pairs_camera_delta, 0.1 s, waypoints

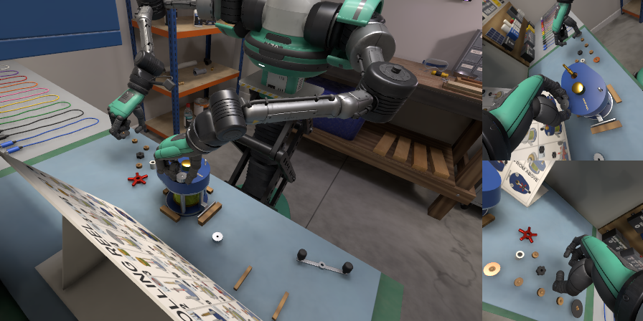R -336 -73 743, -13 79 60, -56 44 -70, 19, tips 17 24 106, 17 71 107, 7 43 74, -10 40 66, -21 39 59. L -133 34 549, -13 78 61, 88 37 -29, 18, tips 15 -30 124, 24 -63 126, 6 -63 125, -10 -41 66, -21 -39 59. Base. Camera 525, 12 -79 -60

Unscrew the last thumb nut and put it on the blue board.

R: position x=+0 y=+0 z=-1 rotation rx=+0.0 ry=+0.1 rz=-0.1 grip=-1 thumb thumb_x=+0 thumb_y=+1 thumb_z=+1 index index_x=+0 index_y=+0 index_z=+0 middle middle_x=+0 middle_y=+0 middle_z=+0 ring ring_x=+0 ring_y=+0 ring_z=+0 little little_x=+0 little_y=+0 little_z=+0 | L: position x=+0 y=-1 z=+1 rotation rx=+3.8 ry=-24.1 rz=-18.2 grip=-17 thumb thumb_x=+2 thumb_y=-11 thumb_z=-3 index index_x=-1 index_y=+6 index_z=-2 middle middle_x=+0 middle_y=+3 middle_z=-2 ring ring_x=+0 ring_y=+0 ring_z=-4 little little_x=+1 little_y=-1 little_z=-3 | base forward=+0 left=+0 turn_left=+0.0
